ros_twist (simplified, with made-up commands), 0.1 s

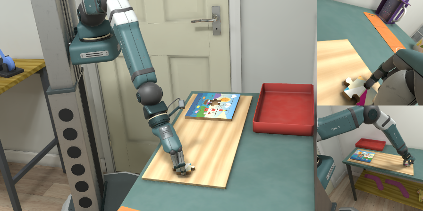R 339 -647 25, 19 0 -98, 13 -99 3, 26, tips 16 17 124, 15 71 126, 7 43 71. Camera 304 -1659 699, -1 91 -42, 99 -4 -10

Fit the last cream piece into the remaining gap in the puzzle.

twist: {linear: {x: 0.006, y: -0.008, z: -0.002}, angular: {x: -0.30, y: 0.83, z: 1.17}}
gripper: {position: 0.011}
thumb: {thumb_x: 0.000, thumb_y: 0.000, thumb_z: 0.000}
index: {index_x: 0.000, index_y: 0.000, index_z: 0.000}
middle: {middle_x: 0.000, middle_y: 0.000, middle_z: -0.013}
